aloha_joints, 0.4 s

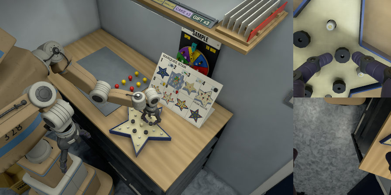R joints 128 -8 -99 79 -84 40 86, 347 -20 403, 0 0 -100, 0 100 0, 126, tips 0 -74 146, 0 74 147. L joints 35 9 8 58 35 -94 139, 457 422 54, 0 0 -100, 99 10 0, 27, tips 0 22 146, 0 -22 146. Torso joints 666. Base. Camera 718 -253 1158, -25 58 -77, 91 41 1
[0.615, 0.153, 0.134, 1.010, 0.614, -1.647, 2.435, 0.22, 0.000, 0.022, 0.146, 0.000, -0.022, 0.146, 2.240, -0.138, -1.725, 1.375, -1.465, 0.694, 1.496, 1.00, 0.000, -0.074, 0.146, 0.000, 0.074, 0.147, 0.666, 0.000, 0.000, 0.000]

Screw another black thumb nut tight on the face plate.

[0.618, 0.143, 0.150, 0.984, 0.605, -1.618, 2.432, 0.15, 0.000, 0.018, 0.146, 0.000, -0.018, 0.146, 2.240, -0.138, -1.726, 1.374, -1.465, 0.694, 1.496, 1.00, 0.000, -0.074, 0.146, 0.000, 0.074, 0.147, 0.666, 0.000, 0.000, 0.000]
